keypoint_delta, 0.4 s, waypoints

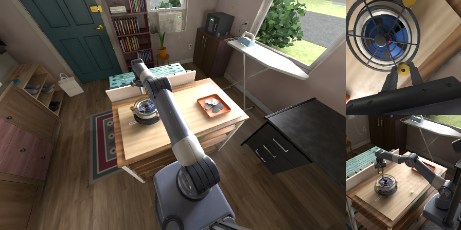R -217 597 681, 0 100 0, -98 0 22, 28. Base. Head -22 52. Camera 796, 0 79 62, 100 0 0

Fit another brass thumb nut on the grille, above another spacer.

R533500526493499518506499484 E501499
